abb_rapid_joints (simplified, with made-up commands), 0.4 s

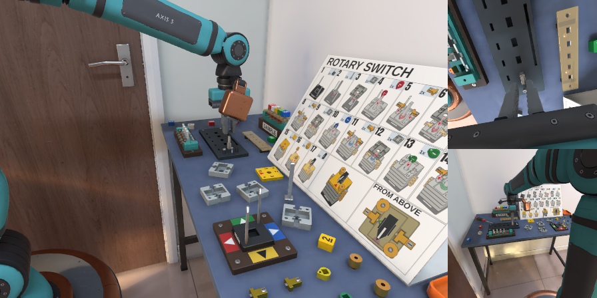R joints -20 4 106 0 69 103, 644 215 853, 0 0 -100, 99 12 0, 15. Camera 487 -517 1119, 17 90 -40, 98 -19 0
MoveAbsJ [-20.3,4.3,106.3,-0.2,69.2,103.4], v10, fine, tool0;
g_MoveTo 14.5;

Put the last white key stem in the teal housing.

MoveAbsJ [-20.2,5.1,107.9,-0.2,66.7,102.9], v60, fine, tool0;
